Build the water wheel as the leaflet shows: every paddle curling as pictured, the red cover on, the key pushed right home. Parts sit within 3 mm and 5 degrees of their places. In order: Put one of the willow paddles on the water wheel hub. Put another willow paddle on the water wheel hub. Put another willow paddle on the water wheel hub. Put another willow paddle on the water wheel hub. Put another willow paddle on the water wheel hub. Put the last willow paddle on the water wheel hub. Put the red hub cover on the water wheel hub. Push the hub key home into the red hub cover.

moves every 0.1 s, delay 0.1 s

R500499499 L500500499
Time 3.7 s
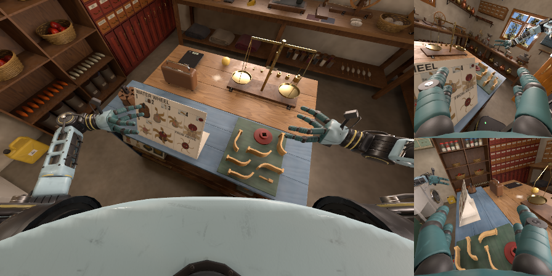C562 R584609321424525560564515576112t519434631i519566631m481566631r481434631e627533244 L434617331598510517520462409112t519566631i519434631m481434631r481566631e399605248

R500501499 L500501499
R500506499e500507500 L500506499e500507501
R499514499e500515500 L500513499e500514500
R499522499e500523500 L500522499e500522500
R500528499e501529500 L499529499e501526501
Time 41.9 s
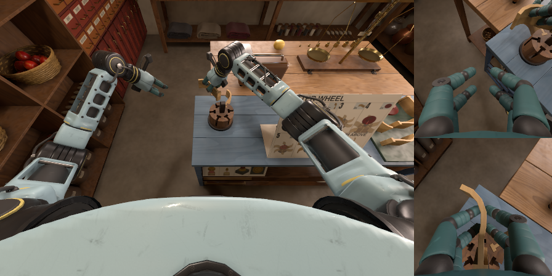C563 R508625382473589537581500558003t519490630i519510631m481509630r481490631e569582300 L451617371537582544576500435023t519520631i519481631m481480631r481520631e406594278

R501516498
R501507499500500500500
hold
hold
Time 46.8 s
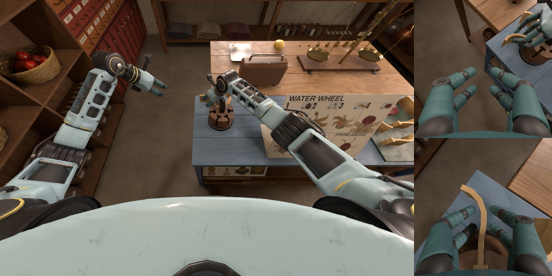C563 R508648382472589537581501558023t518480631i519519631m481519631r481480631e564589297 L451617371537582544576500435023t519520631i519481631m481480631r481520631e406594278

R502468498500501500500e510490505 L519489499
R507453497501505500500e521488504 L531482499
R515448493502511501500 L538478498
R524450491503517502500 L540477498
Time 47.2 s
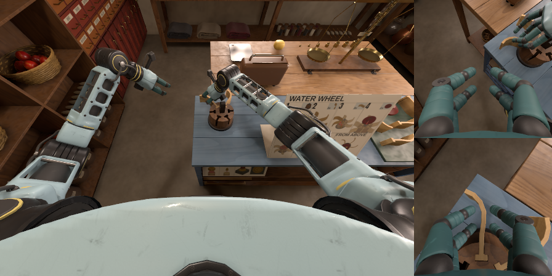C563 R509640382473589537582501557023t518480631i519519631m481519631r481480631e567587298 L455614371537582544576500435023t519520631i519481631m481480631r481520631e408594280

R532454489504521502500 L537478498
R538458488504523502500 L526484499
R541460486504523501500 L514491499
R542461485505524501500
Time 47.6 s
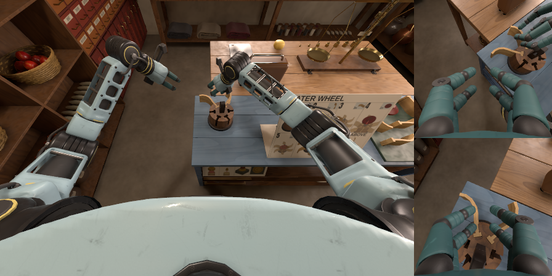C563 R517625379480586546592501539023t518480631i519519631m481519631r481480631e578586296 L467607371537582544576500435023t519520631i519481631m481480631r481520631e412592286

R542462484505524500500
R542464482505524500500
R540468482504522500500e524493492
R529477487503516500500
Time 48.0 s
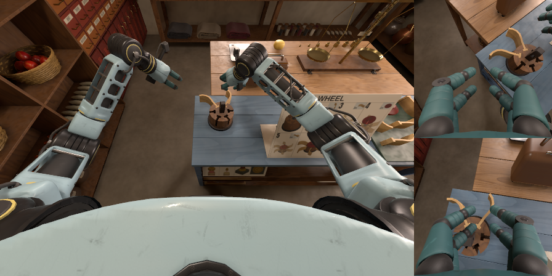C563 R531612374492583555599501514023t518480631i519519631m481519631r481480631e589586292 L468606371537582544576500435023t519520631i519481631m481480631r481520631e413592286

R516487493
R506495497
hold
hold
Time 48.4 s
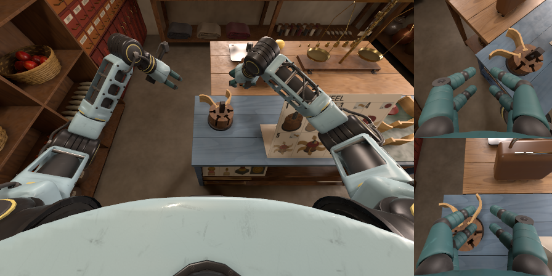C563 R538607371499582558600501500023t518480631i519519631m481519631r481480631e593584291 L468606371537582544576500435023t519520631i519481631m481480631r481520631e413592286

hold
B500499500
B500495500
B500489500
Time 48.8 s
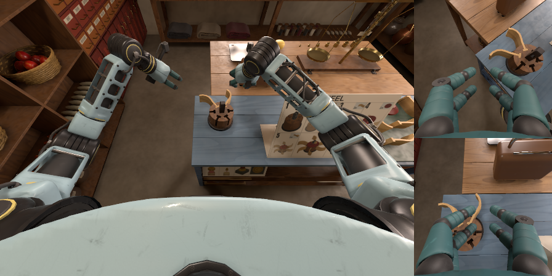C563 R539607371500582557600500500023t518480631i519519631m481519631r481480631e593584291 L468606371537582544576500435023t519520631i519481631m481480631r481520631e413592286

B500483500
R503500499500500500500 B500477500
B500472500
B500467500
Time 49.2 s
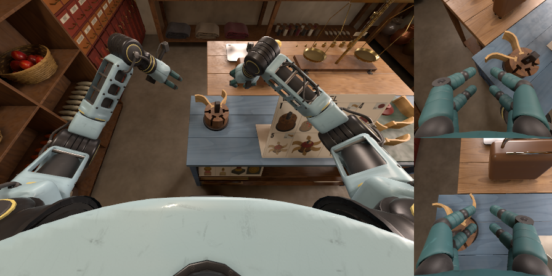C563 R539607371500582557600500500023t518480631i519519631m481519631r481480631e592584291 L468607371537582544576500435023t519520631i519481631m481480631r481520631e412592286

B500461500
B500456500
B500451500
B500447500
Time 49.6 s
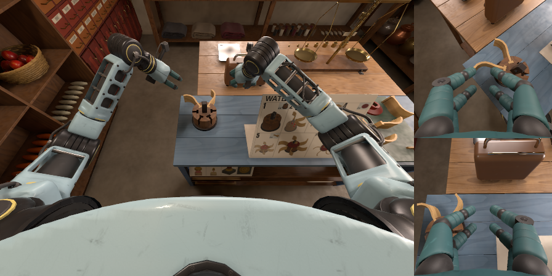C563 R539607371500582557600500500023t518480631i519519631m481519631r481480631e591584291 L468607371537582544576500435023t519520631i519481631m481480631r481520631e411592286

B500443500
B500439500
B500436500
B500433500
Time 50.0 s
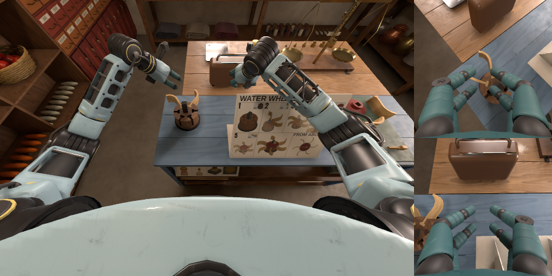C563 R539607371500582557600500500023t518480631i519519631m481519631r481480631e590584291 L468607371537582544576500435023t519520631i519481631m481480631r481520631e410592286

B500430500
B500428500
B500426500
B500425500
